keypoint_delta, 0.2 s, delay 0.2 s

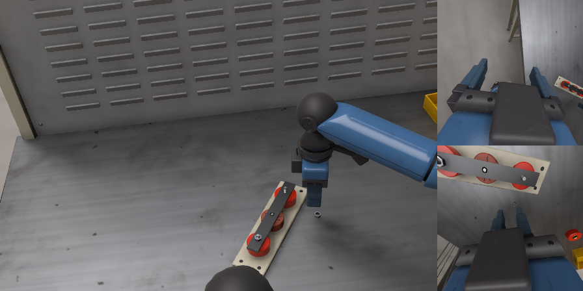R 116 924 815, 0 100 0, 12 0 99, 27. L -135 718 352, -49 86 13, 20 -4 98, 94. Base. Camera 1002, -6 68 73, 100 9 0

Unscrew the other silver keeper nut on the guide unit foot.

R467478479469500517533500481 L500500500 B500500500
